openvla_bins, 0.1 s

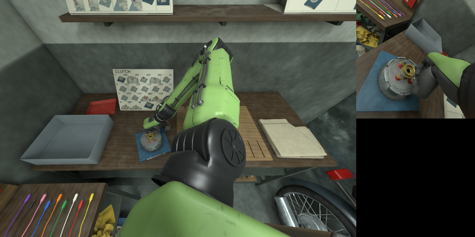R -151 80 711, 0 55 83, -100 3 -1, 5, tips 18 32 106, 18 62 108, 6 43 74, -10 40 66. Base. Head -66 52. Camera 704, 0 -61 -79

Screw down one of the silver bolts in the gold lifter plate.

128 128 128 128 128 128 1 128 128 128 128 128 128 128 128 128 128 128 128 128 128 128 128 128
